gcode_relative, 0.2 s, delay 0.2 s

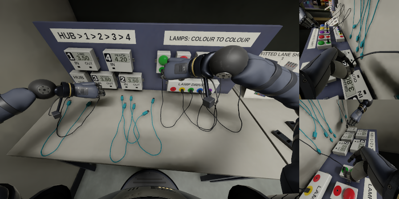R 496 -92 1064, 74 -6 -67, 7 100 0, 18, tips 15 24 124, 15 70 125, 7 44 74, -10 40 66, -21 39 59. L 523 269 937, 74 -6 -67, 9 100 1, 3, tips 15 -35 124, 16 -60 125, 7 -45 63, -10 -42 56, -22 -42 51. Base. Head 0 48. Camera 129 0 1324, 67 0 -74, 0 -100 0

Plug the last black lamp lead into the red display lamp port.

T1 G91 G1 X0.0 Y0.0 Z0.0 A0.0 B0.0 C0.0 S18.6
T2 G91 G1 X2.9 Y-4.5 Z-31.6 A0.1 B0.0 C0.6 S0.0
